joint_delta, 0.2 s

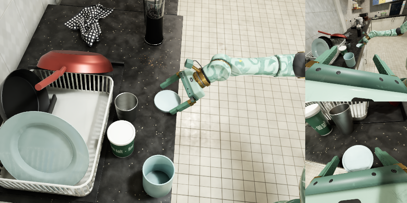R joints 10 40 -11 98 -141 45 -23, 547 -331 923, 78 30 -55, 35 -94 -1, 110. L joints 27 67 -22 128 132 -43 124, 409 153 1191, 32 -93 -19, -90 -23 -37, 110. Torso joints 395. Camera 561 342 1806, 4 -59 -81, -99 -10 3

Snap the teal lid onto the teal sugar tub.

R500495497490503491494500 L500500500500501500499500
